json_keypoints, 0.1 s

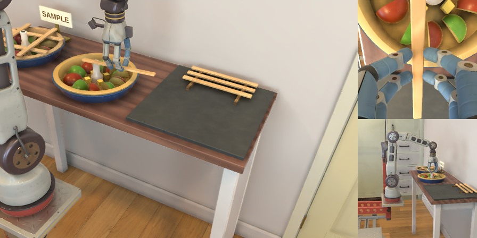R 701 -90 116, 1 -2 -100, 99 14 1, 14, tips 18 -14 147, 18 16 147, -18 15 147, -18 -15 146. Base. Camera -177 -669 683, 75 30 -60, 42 -91 7
{"arm": {"points": [699.0, -87.3, 236.1, 684.0, -92.0, 116.0, 717.3, -87.4, 116.4], "thumb": [18.4, -13.6, 146.8], "index": [18.4, 16.0, 146.7], "middle": [-18.4, 15.1, 146.7], "ring": [-18.4, -14.8, 146.3]}, "base": [0.0, 0.0, 0.000]}

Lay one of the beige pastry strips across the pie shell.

{"arm": {"points": [678.9, -40.3, 238.7, 669.2, -43.7, 118.8, 689.1, -40.3, 118.8], "thumb": [18.5, -10.0, 145.5], "index": [19.4, 10.1, 144.7], "middle": [-17.4, 10.5, 145.4], "ring": [-17.4, -11.5, 145.2]}, "base": [0.0, -0.1, 0.000]}
